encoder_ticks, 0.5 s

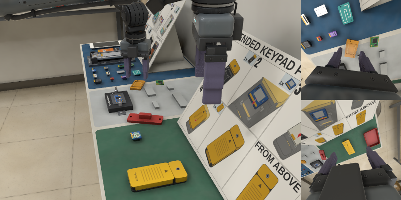R joints 0 0 -10 102 2 -102 8, 426 -181 249, 0 0 -100, 0 -100 0, 94. L joints -13 30 -15 83 -43 -53 -43, 269 322 45, -1 0 -100, 98 -22 0, 52. Torso joints 757. Base. Camera 342 -659 475, -3 88 -48, 100 2 -2
2051,2054,1929,3210,2076,884,2139,94,1895,2388,1874,2995,1561,1448,1563,52,757,0,0,2048

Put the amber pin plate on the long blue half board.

2051,2053,1930,3210,2076,884,2139,94,1899,2388,1866,2983,1576,1455,1554,52,757,0,0,2048
